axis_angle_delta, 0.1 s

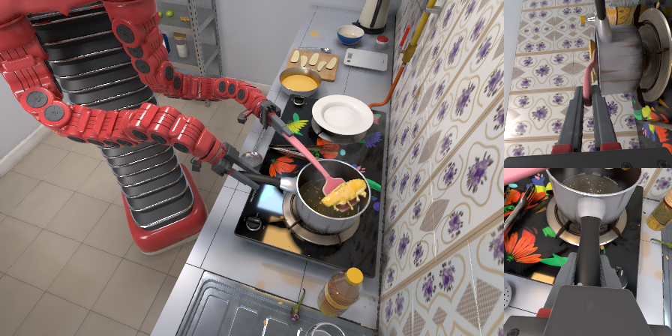R 653 313 1014, 41 60 -68, 82 -57 0, 30. L 570 469 1049, 100 9 1, 1 0 -100, 10. Camera 1075 100 1673, -56 27 -79, 44 90 -1

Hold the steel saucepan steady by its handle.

right position: 0.0 0.0 0.0; rotation: -0.30 0.21 0.93 0.2; gripper: 0.1
left position: -0.8 0.1 0.4; rotation: 0.15 -0.99 0.00 4.2; gripper: 0.0
